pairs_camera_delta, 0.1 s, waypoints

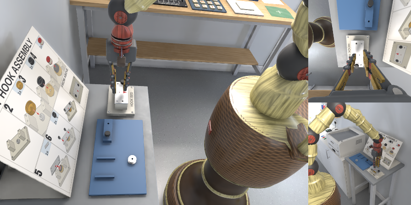R -123 -61 834, -14 68 72, -98 0 -19, 26. Camera 658, 13 -69 -71

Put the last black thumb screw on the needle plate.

position x=-7 y=+36 z=-36 rotation rx=+3.0 ry=-16.5 rz=-17.2
